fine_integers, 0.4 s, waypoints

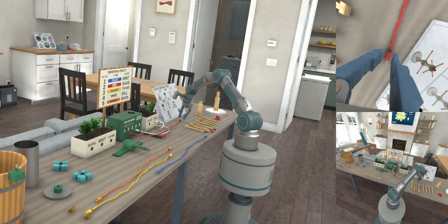R 669 -346 44, 26 3 -97, 94 21 26, 24. Base. Camera -354 2008 743, 42 -87 -25, -88 -46 11
66883,-34559,4417,18412,22972,2797,2393,0,0,0

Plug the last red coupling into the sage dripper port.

67637,-34582,949,18374,22921,2894,1693,13,3,-3
